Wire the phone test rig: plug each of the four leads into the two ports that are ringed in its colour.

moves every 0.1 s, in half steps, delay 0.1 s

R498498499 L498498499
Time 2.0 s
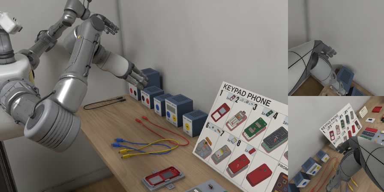C522 R481587510524566572581528448104t509490633i525612635m507613635r489613631e439582409 L450572665569567472474486404104t509510633i525388635m506387635r489387631e346585695

Li499500500m500502500
Li497500500m499521498r499511501
Li494500500m499547484r499545493
Li493500500m500557458r500563468
Lm501539455r501551444
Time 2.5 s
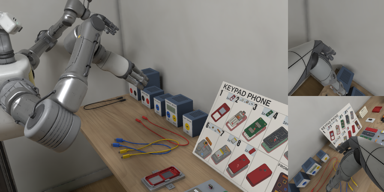C522 R481586510524566572581528448104t509490633i525612635m507613635r489613631e439582409 L450572665569567471474486404087t509510633i520388635m505426625r487420628e346585695

Lm501516469r502522451
Lr501504475
Lm500501493r500500492
Lm500500495r500500498
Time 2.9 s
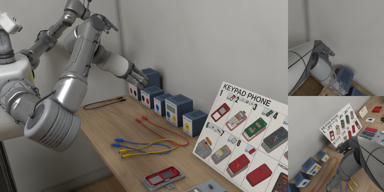C522 R481586510524566572581528448104t509490633i525612635m507613635r489613631e439582409 L450572665569567471474486404073t509510633i517389635m506453585r489457573e346585695

hold
L503494499502502497500
L512486500507506492500e503498499
L521476500509510487500e503498499
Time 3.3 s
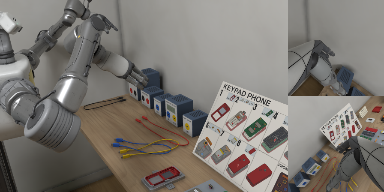C522 R481586510524566572581528448104t509490633i525612635m507613635r489613631e439582409 L451571665570566471473487405073t509510633i517389635m506453581r489457572e347585695

L528466499514512483500e504498500
L534458496521516479500e512500500
L541448493528520474500e510494499
L543440492533522470500e510496499
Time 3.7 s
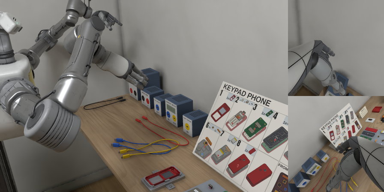C522 R481587510524566572581528448104t509490633i525612635m507613635r489613631e439582409 L458564665574561472463503407073t509510633i517389635m506453580r489457572e348584695

L545434488541526468500e510496499
L545430481552528465500e510494499
L542428473562530463500e509496500
L536430463569530463500e513492498
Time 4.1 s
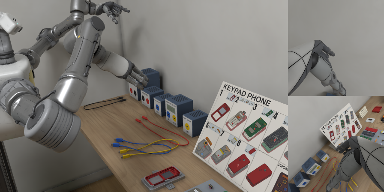C522 R481586510524566571581528448104t509490633i525612635m507613635r489613631e439582409 L468550662582552476451541423073t509510633i517389635m506453580r489457572e350582695

L532438451580532462500e512496500
L525452438591534464500e513494498
L519472428599534466500e513494498
L515498419607534468500e514496499
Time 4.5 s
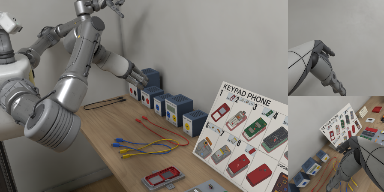C522 R481587510524566572581528448104t509490633i525612635m507613635r489613631e439582409 L475538652589544486454585474073t509510633i517389635m506453580r489457572e352579694

L512528413615536470500e515490497
L507562413621538476500
L501596423622540483500
L494626433618544490500e513492498
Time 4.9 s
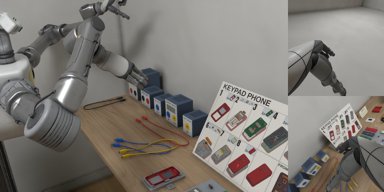C522 R481587509524566572581528448104t509490633i525612635m507613635r489613631e439582409 L478546635594534496474578557073t509510633i517389635m506453580r489457572e354577693

L482654437612550500500e519486495
L466684424610558513500e536486493
L448708405614572517500e564488487
L428722399619586516500e589490480
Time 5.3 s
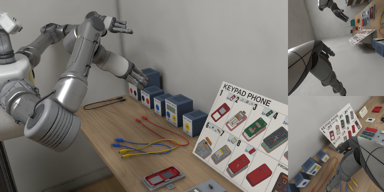C522 R481586510524566571581527448104t509490633i525612635m507613635r489613631e439582409 L474580620591540491505510599073t509510633i517389635m506453580r489457572e361574692

L415720419623598513500e600482473
L409700459619602511500e603476463
L413672500617600512500e598472458
R496498500 L425638536611594514500e594470454
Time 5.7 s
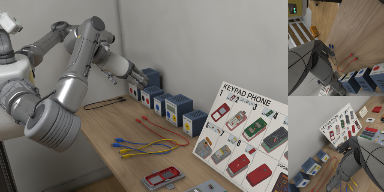C522 R482587509524566571581528448104t509490633i525612635m507613635r489613631e439582409 L457625606576561476563441550073t509510633i517389635m506453580r489457572e379570686

L443604562606586515500e586468452
L460570576598576518500
L476540580592566516500
L489514578584556514500
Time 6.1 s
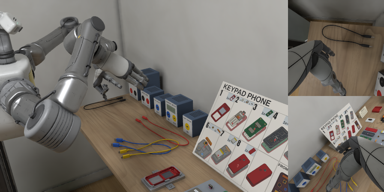C522 R481587509524566572581528448104t509490633i525612635m507613635r489613631e439582409 L446646619557581488573444461073t509510633i517389635m506453580r489457572e394564677

L498496570576548512500
L503486561567538512500
L505480549557530509500
L506478538545522505500
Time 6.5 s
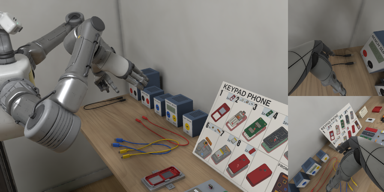C522 R481587509524566572581528448104t509490633i525612635m507613635r489613631e439582409 L445645634550586513555481419073t509510633i517389635m506453580r489457572e402559669

L506482526532516504500e521494479
L503486515521510503500
hold
hold
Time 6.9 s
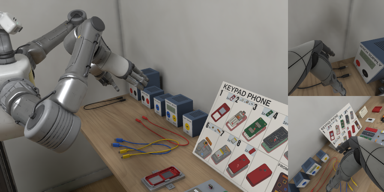C522 R481587509524566572581528448104t509490633i525612635m507613635r489613631e439582409 L447642639549583525546500411073t509510633i517389635m506453580r489457572e405557666

hold
hold
hold
L495498502
hold
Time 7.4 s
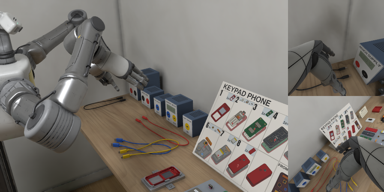C522 R481587509524566572581528448104t509490633i525612635m507613635r489613631e439582409 L447642639549583526547500412073t509510633i517389635m506453580r489457572e405557666

hold
hold
L497530501t501496501i500502501e518504485
L496558503t501493501i499506501e530514478
L499562502t502490500i500509500
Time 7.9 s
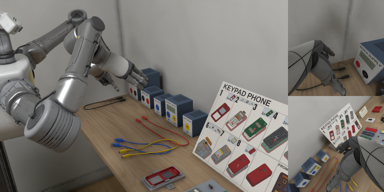C522 R481587509524566572581528448104t509490633i525612635m507613635r489613631e439582409 L446646639549583526547500411069t509508634i517391635m506453580r489457572e408558664

L499550502t502490500i500510500
L496536503t502490500i500509500
L495524502t502490496i500509496
L496512500t503490493i500510493
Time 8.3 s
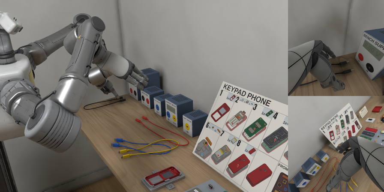C522 R481587509524566572581528448104t509490633i525612635m507613635r489613631e439582409 L447656640549583526547500412050t511494634i516404636m506453580r489457572e412564663

Lt503490490i500510490
Lt502491492i500509492
Lt502490495i500509495
Lt502492498i501509498
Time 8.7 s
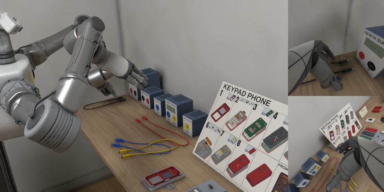C522 R481587509524566572581528448104t509490633i525612635m507613635r489613631e439582409 L446657640549583526547500412029t514481623i517418624m506453580r489457572e412564663

Li501510500
Li501505500
Lt501497500i501505500
Lt501495500
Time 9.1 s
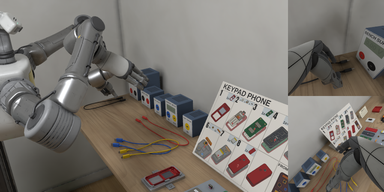C522 R481587509524566572581528448104t509490633i525612635m507613635r489613631e439582409 L446657640549583526547500412018t516474622i518427624m506453580r489457572e412564663

Li500503500
Lt501496500
Li500504499m500500499r500500499
Lt500500501i500501500m501500500r500500499
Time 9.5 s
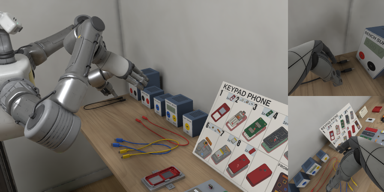C522 R481587509524566572581528448104t509490633i525612635m507613635r489613631e439582409 L446657640549583526547500412011t516469622i518430624m506453580r489457572e412564663

Lt500499500r501500500
Lm500500501r500500501
Lt500499500
hold
L499498502
L511502509
L527508517
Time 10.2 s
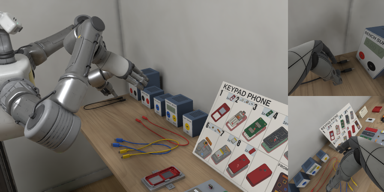C522 R481587509524566572581528448104t509490633i525612635m507613635r489613631e439582409 L447657640549583526547500411009t517468622i518431624m507454580r489457572e412564663

L541514525
L551518528501500498500
L554522530
L552526529
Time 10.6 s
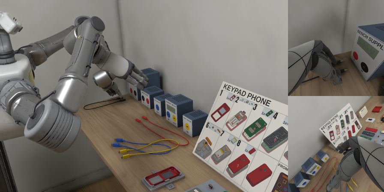C522 R481587509524566572581528448104t509490633i525612635m507613635r489613631e439582409 L456660645549583526547500412009t517468622i518431624m507454580r489457572e412567663

L539528524
L525526516
L513520509
L503516502
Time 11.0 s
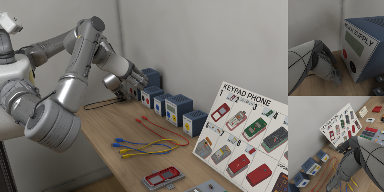C522 R481587509524566572581528448104t509490633i525612635m507613635r489613631e439582409 L464666649550583526547500412009t517468622i518431624m507454580r489457572e414572663

L489510496
L476502489
L467500486
L464500482
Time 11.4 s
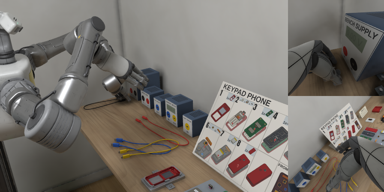C522 R481587509524566572581528448104t509490633i525612635m507613635r489613631e439582409 L462668648550583526547500412009t517468622i518431624m507454580r489457572e414573663

L468500484
L475500488
L485500494e506498494
hold
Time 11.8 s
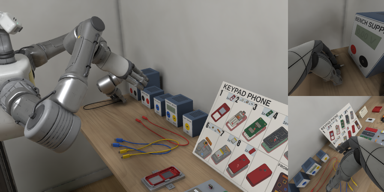C522 R481587509524566572581528448104t509490633i525612635m507613635r489613631e439582409 L456668645550582526547500412009t517468622i518431624m507454580r489457572e415573663

hold
hold
hold
Lt500497500i500504500
Lt501495500i501505500
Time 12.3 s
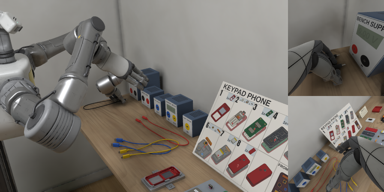C522 R481587509524566572581528448104t509490633i525612635m507613635r489613631e439582409 L456668645550583526547500412009t517468622i518431624m507454580r489457572e415572662

Li501505500
Lt501495500i501505500
Lt501495500i500505500
Lt501495500i500503500
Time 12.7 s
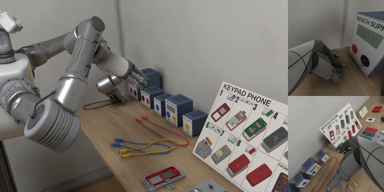C522 R481587509524566572581528448104t509490633i525612635m507613635r489613631e439582409 L456668645550583526547500412000t518462622i519437624m507454580r489457572e415572662

Lt501493497i501508496m500499499r500500498
Lt501485493i503516490m500500497r500500497
Lt503477488i505523484m500500496r500500497
Lt502478490i504522486r500500497
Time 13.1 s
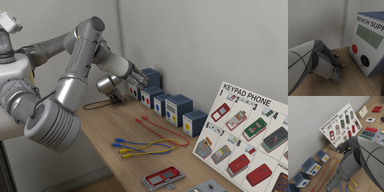C522 R481587509524566572581528448104t509490633i525612635m507613635r489613631e439582409 L456668645550583526547500412000t518460622i519439623m507453578r489457569e415572662

L497496501t502479491i504519489m500500497r500500497
L497490501t501485494i502514493m500500497r500500497
L497478501t500489496i501510496m500500497r500499497
L497468501t501489496m500500497r500499497
